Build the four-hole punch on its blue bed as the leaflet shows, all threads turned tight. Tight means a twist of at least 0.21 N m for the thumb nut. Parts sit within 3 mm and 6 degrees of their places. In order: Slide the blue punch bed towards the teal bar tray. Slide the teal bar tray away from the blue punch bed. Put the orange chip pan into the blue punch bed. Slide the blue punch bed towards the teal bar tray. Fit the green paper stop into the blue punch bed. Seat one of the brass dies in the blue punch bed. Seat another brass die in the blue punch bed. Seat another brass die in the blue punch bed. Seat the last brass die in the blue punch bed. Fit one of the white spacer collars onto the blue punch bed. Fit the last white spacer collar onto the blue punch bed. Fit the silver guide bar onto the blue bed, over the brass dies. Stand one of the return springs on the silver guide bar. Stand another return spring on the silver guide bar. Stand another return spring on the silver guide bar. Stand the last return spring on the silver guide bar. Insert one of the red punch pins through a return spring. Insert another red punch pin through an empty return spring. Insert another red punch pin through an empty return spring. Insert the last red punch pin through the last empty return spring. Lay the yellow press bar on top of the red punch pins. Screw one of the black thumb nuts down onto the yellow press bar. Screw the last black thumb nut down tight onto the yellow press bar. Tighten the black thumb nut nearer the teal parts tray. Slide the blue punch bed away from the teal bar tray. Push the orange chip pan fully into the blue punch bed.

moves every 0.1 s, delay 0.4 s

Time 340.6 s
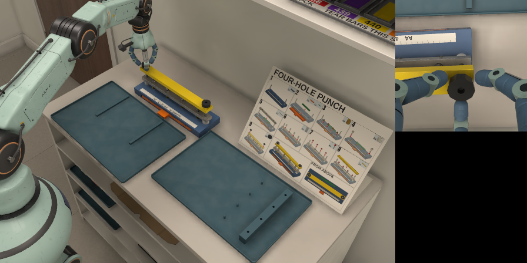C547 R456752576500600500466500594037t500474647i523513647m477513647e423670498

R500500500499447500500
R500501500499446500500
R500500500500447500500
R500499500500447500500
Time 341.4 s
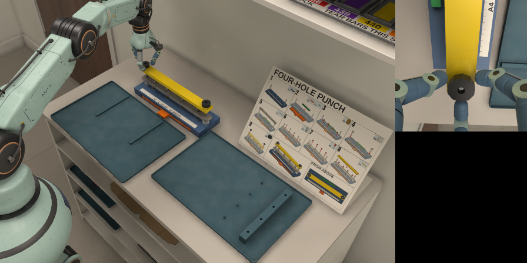C547 R456752576500600500413500450037t500474647i523513647m477513647e423670498

hold
Rt500505500i496497500m505497500
hold
Rt500505500i496497500m505497500
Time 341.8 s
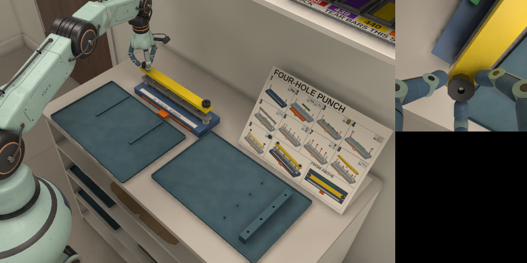C547 R456752576500600500438500422037t500474647i523513647m477513647e423670498

Rt500501500i495498500m505497500
Ri495498500m501500500
Rt500509496i489494495m511493494
Rt500518492i480489488m521488487
Rt500518491i480488487m522488486
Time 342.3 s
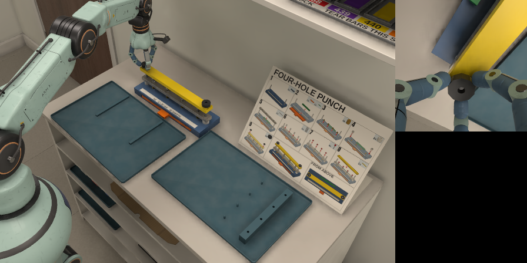C547 R456752576500600500438500422028t500478647i519511647m481511648e423670498

R501500500500503500500t500517492m521488488
R501499499500519500500
R500499499500537500500
R500499499500545500500t500518491i478487486m524487486
R500499499500546500500t500521490i475486484m526486484
